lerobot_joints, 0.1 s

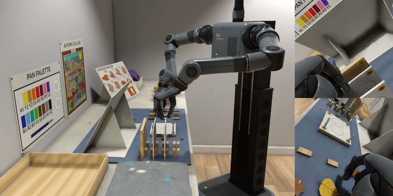R joints 36 80 -86 121 10 -24 61, 443 -194 46, 0 -1 -100, 80 60 0, 27, tips 17 17 108, 27 77 109, 6 44 75, -13 40 66. L joints 50 59 -52 85 76 -49 -1, 688 254 180, 0 -1 -100, -84 54 0, 13, tips 17 -32 123, 25 -61 125, 6 -61 125, -14 -61 121. Torso joints 734. Base. Camera 1277 1236 557, -44 -86 -26, -89 46 -2
{"right_j1.pos": 36.4, "right_j2.pos": 79.7, "right_j3.pos": -85.7, "right_j4.pos": 121.4, "right_j5.pos": 10.4, "right_j6.pos": -24.1, "right_j7.pos": 60.9, "right_grip.pos": 28, "right_thumb_x.pos": 17.4, "right_thumb_y.pos": 16.6, "right_thumb_z.pos": 108.1, "right_index_x.pos": 26.7, "right_index_y.pos": 76.5, "right_index_z.pos": 109.4, "right_middle_x.pos": 5.6, "right_middle_y.pos": 43.8, "right_middle_z.pos": 74.6, "right_ring_x.pos": -13.1, "right_ring_y.pos": 40.4, "right_ring_z.pos": 66.4, "left_j1.pos": 49.5, "left_j2.pos": 59.0, "left_j3.pos": -51.6, "left_j4.pos": 85.0, "left_j5.pos": 75.9, "left_j6.pos": -49.1, "left_j7.pos": -1.3, "left_grip.pos": 13, "left_thumb_x.pos": 16.6, "left_thumb_y.pos": -32.0, "left_thumb_z.pos": 123.4, "left_index_x.pos": 24.8, "left_index_y.pos": -61.3, "left_index_z.pos": 124.6, "left_middle_x.pos": 5.6, "left_middle_y.pos": -60.9, "left_middle_z.pos": 124.8, "left_ring_x.pos": -13.9, "left_ring_y.pos": -61.3, "left_ring_z.pos": 121.1, "t1.pos": 734.2, "forward.pos": 0.0, "left.pos": 0.0, "turn_left.pos": 0.0}

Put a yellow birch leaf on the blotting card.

{"right_j1.pos": 35.6, "right_j2.pos": 77.9, "right_j3.pos": -85.2, "right_j4.pos": 119.8, "right_j5.pos": 9.7, "right_j6.pos": -24.4, "right_j7.pos": 61.4, "right_grip.pos": 28, "right_thumb_x.pos": 17.5, "right_thumb_y.pos": 15.8, "right_thumb_z.pos": 108.6, "right_index_x.pos": 27.2, "right_index_y.pos": 76.5, "right_index_z.pos": 109.4, "right_middle_x.pos": 5.6, "right_middle_y.pos": 43.9, "right_middle_z.pos": 74.6, "right_ring_x.pos": -13.2, "right_ring_y.pos": 40.4, "right_ring_z.pos": 66.5, "left_j1.pos": 49.6, "left_j2.pos": 58.9, "left_j3.pos": -51.6, "left_j4.pos": 84.8, "left_j5.pos": 76.0, "left_j6.pos": -49.1, "left_j7.pos": -1.4, "left_grip.pos": 13, "left_thumb_x.pos": 16.5, "left_thumb_y.pos": -32.1, "left_thumb_z.pos": 123.4, "left_index_x.pos": 25.0, "left_index_y.pos": -61.7, "left_index_z.pos": 124.6, "left_middle_x.pos": 5.6, "left_middle_y.pos": -60.5, "left_middle_z.pos": 124.8, "left_ring_x.pos": -14.4, "left_ring_y.pos": -61.9, "left_ring_z.pos": 121.1, "t1.pos": 734.1, "forward.pos": 0.0, "left.pos": 0.0, "turn_left.pos": 0.0}
